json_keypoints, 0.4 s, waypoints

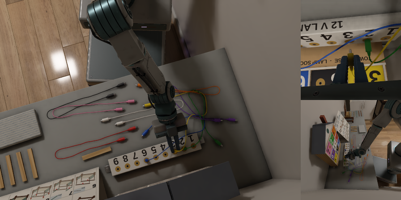R 635 244 71, 76 25 -60, -31 95 0, 10. Camera 726 166 1309, -21 -1 -98, -3 100 -1
{"arm": {"points": [544.2, 213.9, 143.1, 640.1, 229.1, 71.0, 630.7, 258.0, 70.9]}}

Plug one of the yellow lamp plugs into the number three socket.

{"arm": {"points": [544.2, 213.9, 129.1, 638.6, 233.9, 57.0, 632.2, 253.2, 56.9]}}
